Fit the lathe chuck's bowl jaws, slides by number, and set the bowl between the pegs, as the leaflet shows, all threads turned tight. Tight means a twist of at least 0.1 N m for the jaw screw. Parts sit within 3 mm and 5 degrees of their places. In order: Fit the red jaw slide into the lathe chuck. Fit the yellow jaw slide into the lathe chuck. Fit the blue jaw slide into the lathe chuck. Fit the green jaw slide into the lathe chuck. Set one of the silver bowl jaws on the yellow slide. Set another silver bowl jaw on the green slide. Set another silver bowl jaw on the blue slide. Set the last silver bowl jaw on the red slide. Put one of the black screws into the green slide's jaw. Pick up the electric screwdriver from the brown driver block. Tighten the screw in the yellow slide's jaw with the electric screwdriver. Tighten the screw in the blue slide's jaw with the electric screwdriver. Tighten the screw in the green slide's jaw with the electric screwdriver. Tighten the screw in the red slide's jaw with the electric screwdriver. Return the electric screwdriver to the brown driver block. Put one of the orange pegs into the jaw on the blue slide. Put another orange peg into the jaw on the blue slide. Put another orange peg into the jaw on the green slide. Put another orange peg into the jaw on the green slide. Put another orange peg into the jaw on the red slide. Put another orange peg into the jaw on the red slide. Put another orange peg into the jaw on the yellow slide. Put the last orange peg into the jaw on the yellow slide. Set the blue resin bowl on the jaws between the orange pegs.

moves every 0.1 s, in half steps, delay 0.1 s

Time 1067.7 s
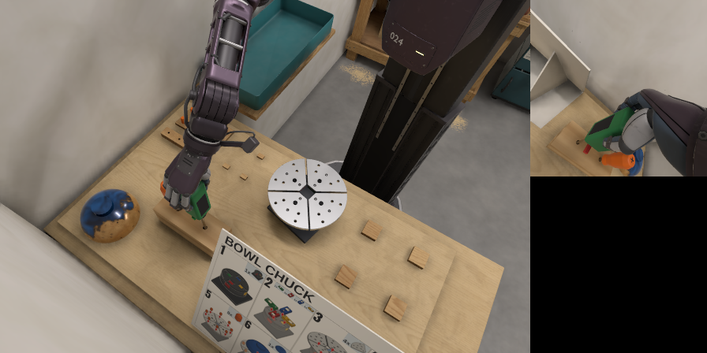C559 R469652331495600504444501417036t513514605i518563606m503563605r490563602l477559592e498589412

R504514501t498530491i500486497m501490497r500495498
R504534501t497524494i500489498m501492498r500495499
R504550501t497519495i500491498m501493498r500496499
R504552501t497517497i500493499m501494499r500496499
R504546501t498515497i500495499m500495499r500497500
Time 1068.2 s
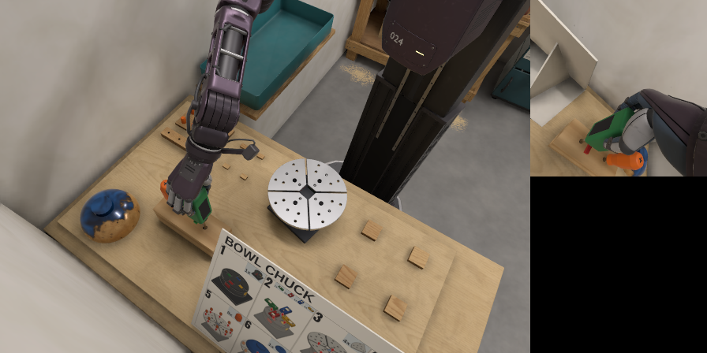C559 R469657331495600504444501417037t512514605i518563606m504563605r489564601l477559592e498592411

R506540501500500500500t499511498i500497499m500496499r500498500
R504522501t500504500i500499500m500499500r500499500
R504508501t501499500i500501500m500501500r500501500l500501500
Rt500497500i500503500m500503500r500503500l500504500
Rt500496500i500505500m500505500r500505500l500506500
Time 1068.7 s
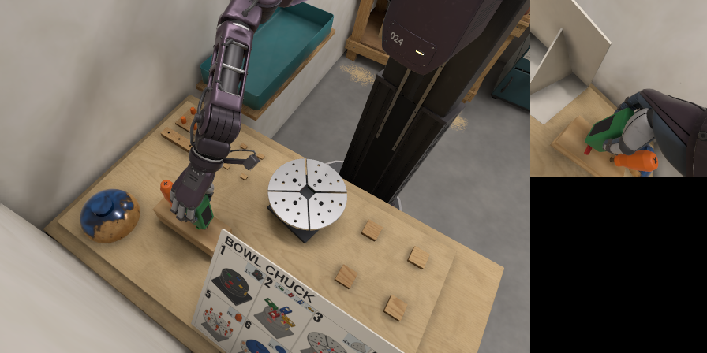C559 R469665331495600504444500417040t511511605i518563605m504564605r489565602l477559592e498597410

Rt501491499i500509500m500510500r500510500l501512500
Rt501495500i500507500m500506500r500506500
Rt501498500l501506500
Ri500501500
Rm499500500l500501500
Rt500501500l500502500
